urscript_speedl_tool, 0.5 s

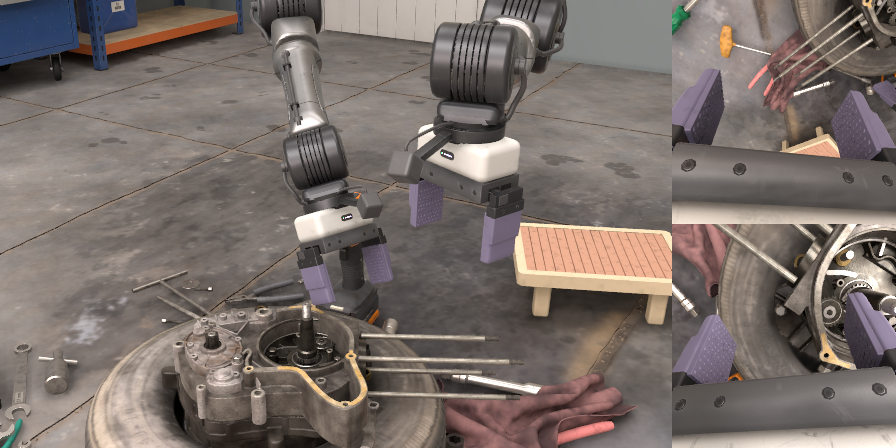R 21 508 932, 27 88 -38, -75 -6 -66, 94. L 129 347 755, -1 100 0, -59 -1 81, 94. Camera 752, 0 41 91, 100 0 0

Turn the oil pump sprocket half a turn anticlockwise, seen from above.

speedl(in_tool([-0.041, -0.010, 0.070, 0.00, 0.00, 0.00]), a=5) # right
rq_move(0) # right
speedl(in_tool([0.000, 0.000, 0.000, 0.00, 0.00, 0.00]), a=5) # left
rq_move(0) # left
